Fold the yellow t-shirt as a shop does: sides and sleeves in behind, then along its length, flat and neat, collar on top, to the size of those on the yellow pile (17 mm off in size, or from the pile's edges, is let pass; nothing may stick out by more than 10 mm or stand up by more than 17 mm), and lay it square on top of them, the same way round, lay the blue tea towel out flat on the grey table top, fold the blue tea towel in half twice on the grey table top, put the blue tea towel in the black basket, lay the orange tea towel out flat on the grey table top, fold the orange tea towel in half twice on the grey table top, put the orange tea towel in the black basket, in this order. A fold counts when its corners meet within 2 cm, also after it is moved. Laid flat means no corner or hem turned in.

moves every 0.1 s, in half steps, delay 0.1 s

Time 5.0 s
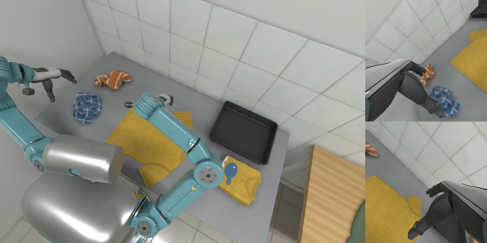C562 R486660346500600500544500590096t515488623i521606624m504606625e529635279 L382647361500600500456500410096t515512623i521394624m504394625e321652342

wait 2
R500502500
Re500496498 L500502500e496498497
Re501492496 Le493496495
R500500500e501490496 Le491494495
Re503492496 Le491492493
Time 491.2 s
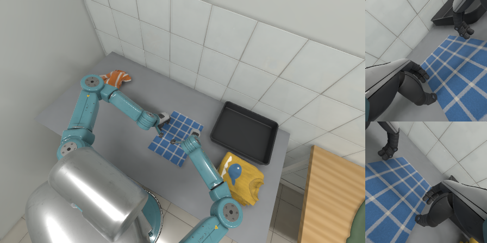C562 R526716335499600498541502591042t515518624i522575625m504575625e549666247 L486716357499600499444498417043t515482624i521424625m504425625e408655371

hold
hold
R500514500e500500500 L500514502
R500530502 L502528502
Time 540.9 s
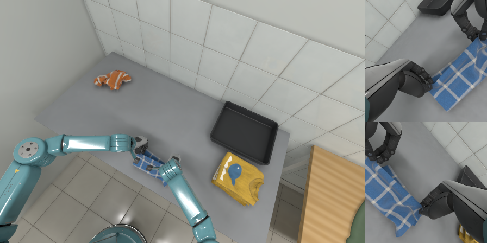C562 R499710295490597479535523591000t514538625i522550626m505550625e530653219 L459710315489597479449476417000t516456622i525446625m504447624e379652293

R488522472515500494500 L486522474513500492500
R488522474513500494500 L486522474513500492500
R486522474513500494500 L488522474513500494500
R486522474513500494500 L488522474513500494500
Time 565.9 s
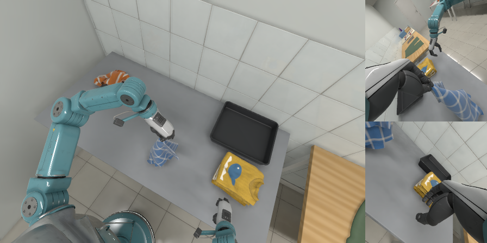C562 R549697249500600500543500590034t515522624i521571625m504572625e552649155 L490647309500600500410500544000t512457623i522454624m504452625e408634325

hold
hold
hold
hold
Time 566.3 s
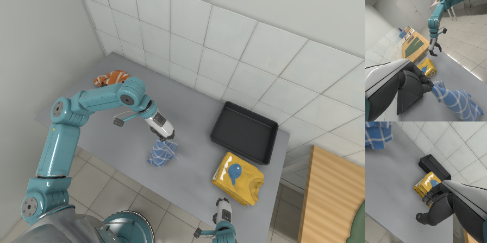C562 R549697249500600500543500590034t515522624i521571625m504572625e552649155 L490647309500600500410500544000t512457623i522454624m504452625e408634325

hold
hold
hold
hold
hold
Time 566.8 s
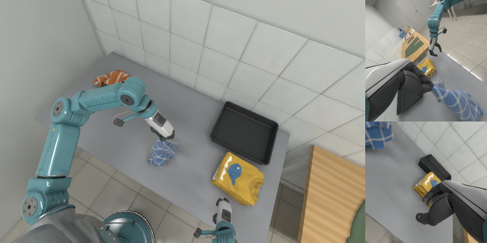C562 R549697249500600500543500590034t515522624i521571625m504572625e552649155 L490647309500600500410500544000t512457623i522454624m504452625e408634325

hold
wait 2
L498492500
L496484499
L492472501
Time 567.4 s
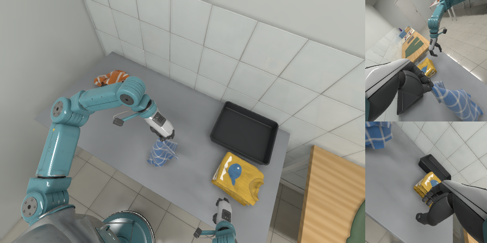C562 R549697249500600500543500590034t515522624i521571625m504572625e552649155 L489646309500600500410500544000t512457623i522454624m504452625e408634325

L490464501
L490462501
L490462502
L490462502
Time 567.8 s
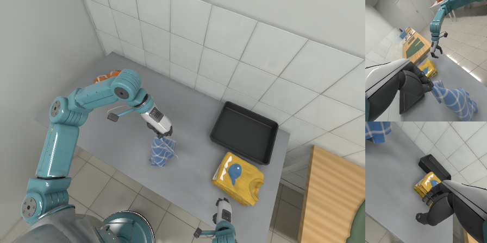C562 R549697249500600500543500590034t515522624i521571625m504572625e552649155 L487639310500600500410500544000t512457623i522454624m504452625e408631324

L490462501
L492468499
L494478499
hold
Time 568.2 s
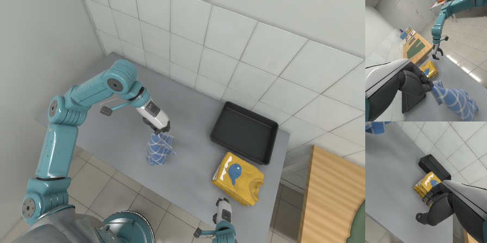C562 R549697249500600500543500590034t515522624i521571625m504572625e552649155 L485632310500600500410500544000t512457623i522454624m504452625e409627323

hold
L500500500
hold
hold
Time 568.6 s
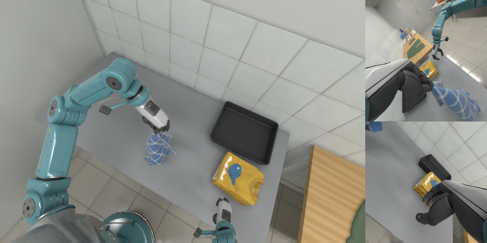C562 R549697249500600500543500590034t515522624i521571625m504572625e552649155 L485631310500600500410500544000t512457623i522454624m504452625e409627322

hold
hold
hold
hold
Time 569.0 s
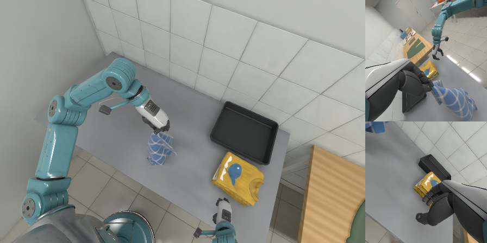C562 R549697249500600500543500590034t515522624i521571625m504572625e552649155 L485631310500600500410500544000t512457623i522454624m504452625e410627322

hold
hold
hold
hold
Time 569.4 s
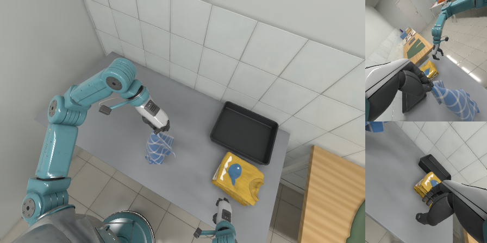C562 R549697249500600500543500590034t515522624i521571625m504572625e552649155 L485631310500600500410500544000t512457623i522454624m504452625e410627322

hold
hold
hold
hold
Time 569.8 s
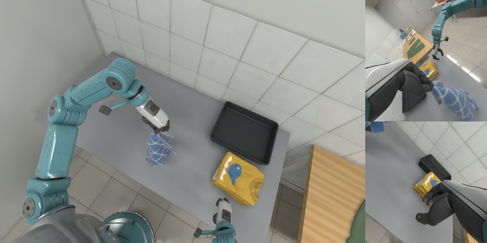C562 R549697249500600500543500590034t515522624i521571625m504572625e552649155 L485631310500600500410500544000t512457623i522454624m504452625e410627322

hold
hold
hold
hold
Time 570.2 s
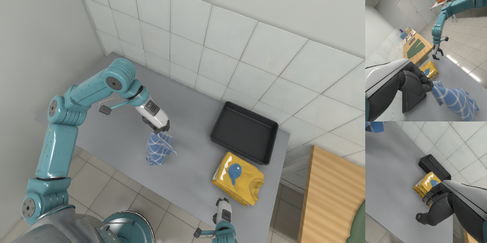C562 R549697249500600500543500590034t515522624i521571625m504572625e552649155 L485631310500600500410500544000t512457623i522454624m504452625e410627322

hold
hold
hold
hold
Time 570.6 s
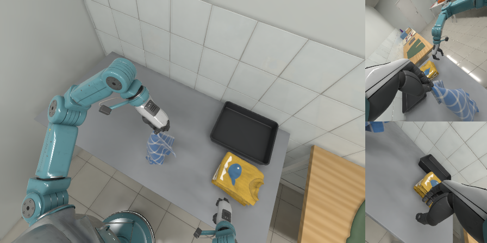C562 R549697249500600500543500590034t515522624i521571625m504572625e552649155 L485631310500600500410500544000t512457623i522454624m504452625e409627322

hold
hold
hold
hold
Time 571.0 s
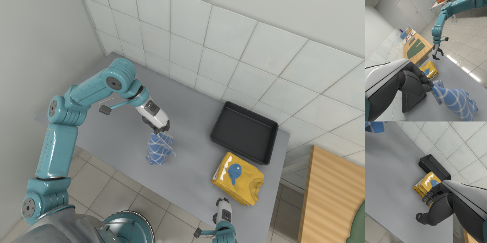C562 R549697249500600500543500590034t515522624i521571625m504572625e552649155 L485631310500600500410500544000t512457623i522454624m504452625e410627322

hold
hold
hold
hold
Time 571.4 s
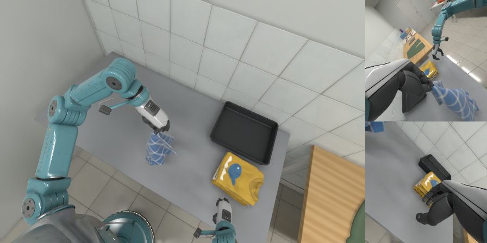C562 R549697249500600500543500590034t515522624i521571625m504572625e552649155 L485631310500600500410500544000t512457623i522454624m504452625e410627322

hold
B502501506
B507505518
L499500504 B514509534
B520514549
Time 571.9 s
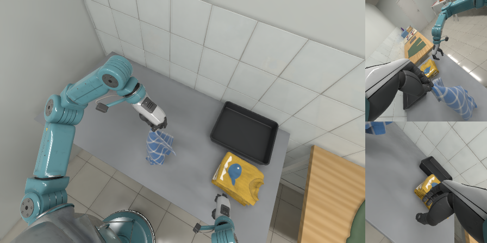C562 R548697256500600500540500592034t515522624i521571625m504572625e553649159 L482631314500600501409500541000t512457623i522454624m504452625e407627323

B524517559
B526519565
B526519568
B525519567
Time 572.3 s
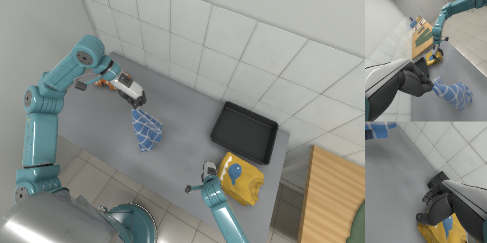C562 R536697292500600500522500597034t515522624i521571625m504572625e559649195 L460631337500600500403500523000t512457623i522454624m504452625e387627332

B523517560
B520514550
B515510537
B508506521
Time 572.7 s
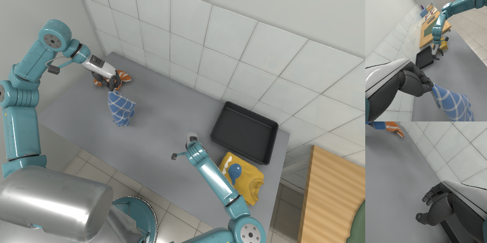C562 R519697323500600499505501600034t515522624i521571625m504572625e558649234 L436631355500600500400500506000t512457623i522454624m504452625e363627336

hold
hold
hold
hold
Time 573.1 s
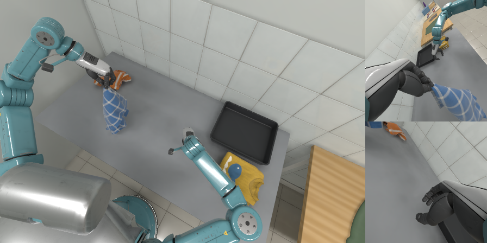C562 R516697326500600500503500600034t515522624i521571625m504572625e557649242 L433631356500600500400500504000t512457623i522454624m504452625e358627337

hold
hold
hold
hold
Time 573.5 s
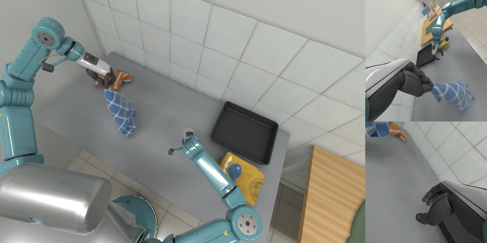C562 R516697326500600500503500600034t515522624i521571625m504572625e557649241 L433631356500600500400500504000t512457623i522454624m504452625e359627336

hold
hold
hold
hold
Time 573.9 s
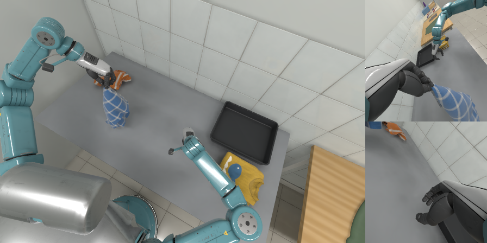C562 R516697327500600500503500600034t515522624i521571625m504572625e557649242 L433631356500600500400500504000t512457623i522454624m504452625e359627337

L506500501
R502498498 L512500504500498498500
R507496497500498500500 L525500508500494498500
R509494495500496500500 L539500512501492496500
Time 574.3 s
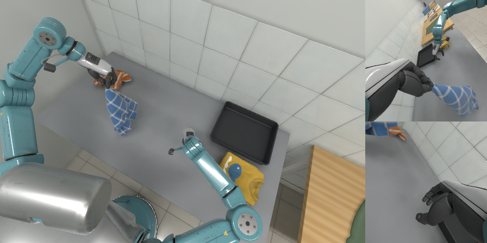C562 R516697326500600500503500600034t515522624i521571625m504572625e557649241 L434631357501600501400501503000t512457623i522454624m504452625e359626337

R511494492500496500500 L554500518501490494500
R512492488500496500500 L560500521501490494500
R512492486500496500500 L563500524501488494500
R512492486500496500500 L563500524501488492500
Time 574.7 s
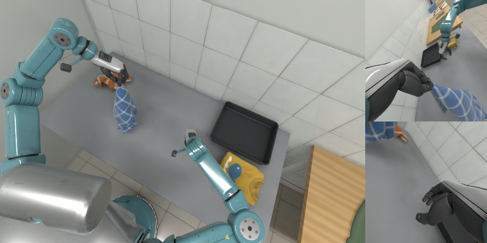C562 R519695324500600500500500600034t515522624i521571625m504572625e558649239 L446631361504600501400504496000t512456623i522454624m504452625e367625338

R512492486500496500500 L561500525501488492500
R513490484500496500500 L559500527501488492500
R513490482500494500500 L558500529501488492500e543490496
R513492482500494500500 L558500529501488492500
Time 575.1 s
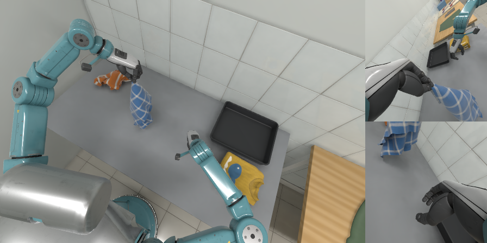C562 R521694321500600500497500600034t515522624i521571625m504572625e559649234 L458631366509600501401509488000t512456623i522454624m504452625e377625338

R513492482500496500500 L556500531501488492500
R513492480500496500500 L554504532501488492500
R511492477500494500500 L554506532503488492500
R512492473500492500500 L552510534503490490500
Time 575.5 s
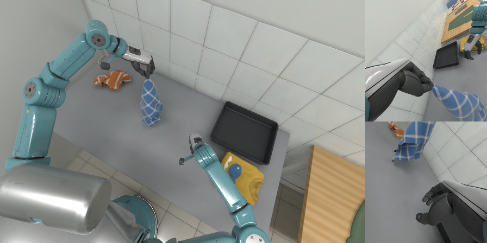C562 R524692317500600500493500600034t515522624i521571625m504572625e560649229 L471631373514599503403515479000t512456623i522454624m504452625e387623337

R510492471500492502500 L551516536503490490500
R508494471500492500500 L549520536503488492500
R508494473500494500500 L544520531503490492500
R508494475500496500500 L534518527503492492500
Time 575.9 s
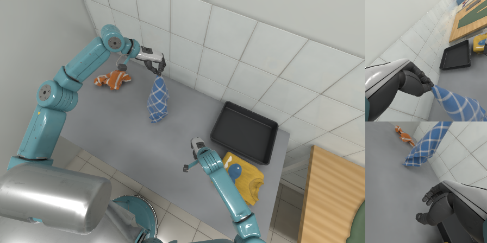C562 R526690311500600500487500599034t515522624i521571625m504572625e561650222 L482635380520598506406521472000t512456623i522454624m504451625e398625336

R505496482500496500500 L521512519
R501498490 L512506512500496498500
L505504505500498498500
hold
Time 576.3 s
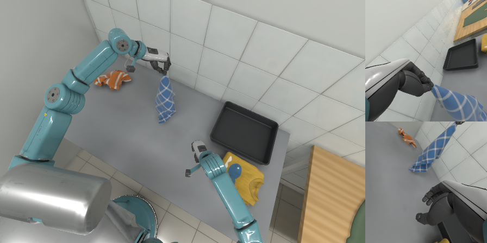C562 R527690307500600501485500599034t515522624i521571625m504572625e561650218 L487637384523597508408524469000t512456623i522454624m504451625e403627335

hold
L500498500
hold
hold
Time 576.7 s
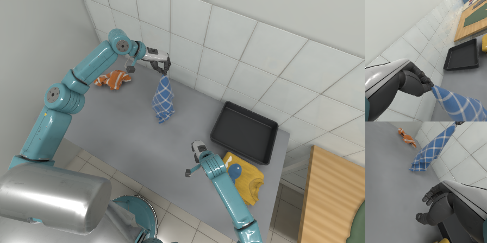C562 R527690307500600500485500599034t515522624i521571625m504572625e561650218 L487637384523597508408524469000t512456623i522454624m504451625e403627335

hold
hold
hold
hold
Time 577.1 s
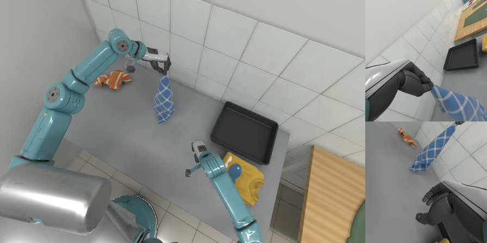C562 R527690307500600500485500599034t515522624i521571625m504572625e561650218 L487637384523597508408524469000t512456623i522454624m504451625e403627335

hold
hold
hold
hold
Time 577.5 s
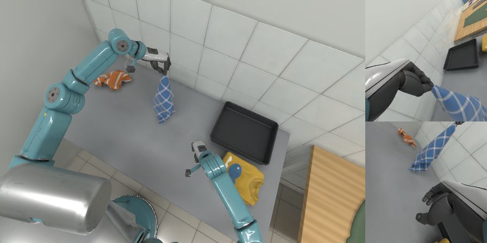C562 R527690307500600500485500599034t515522624i521571625m504572625e561650218 L487637384523597508408524469000t512456623i522454624m504451625e403627335

hold
hold
hold
hold
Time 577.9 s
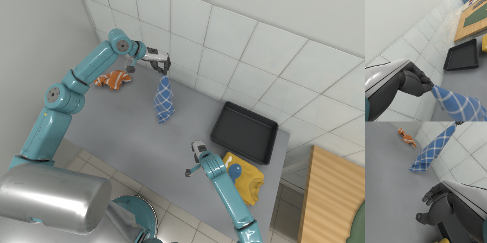C562 R527690307500600500485500599034t515522624i521571625m504572625e561650218 L487637384523597508408524469000t512456623i522454624m504451625e403627335

hold
hold
hold
hold
hold
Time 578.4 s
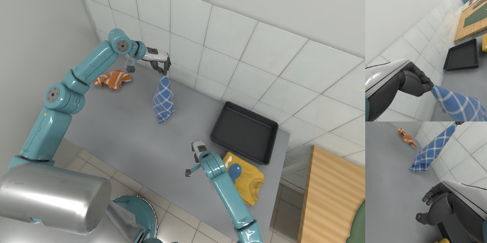C562 R527690307500600500485500599034t515522624i521571625m504572625e561650218 L487637384523597508408524469000t512456623i522454624m504451625e403627335

hold
hold
hold
hold
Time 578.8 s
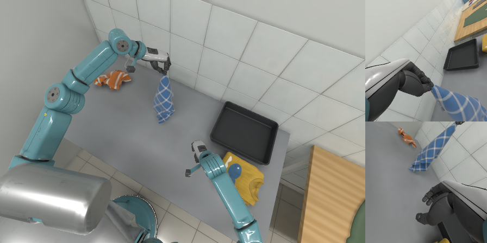C562 R527690307500600500485500599034t515522624i521571625m504572625e561650218 L487637384523597508408524469000t512456623i522454624m504451625e403627335

hold
L500502500
L498504498
L497508495500500502500
L497510493
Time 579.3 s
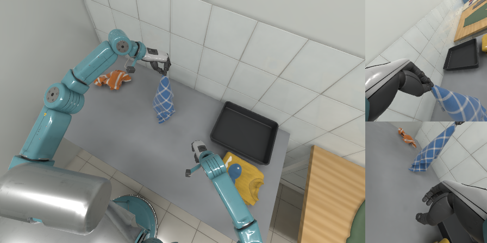C562 R527690307500600500485500599034t515522624i521571625m504572625e561650218 L487638384523597508408524469000t512456623i522454624m504451625e402628335

L498516490500500502500
L494522487498500502500
L490528482497500504500e466504511
L489532478497500506500
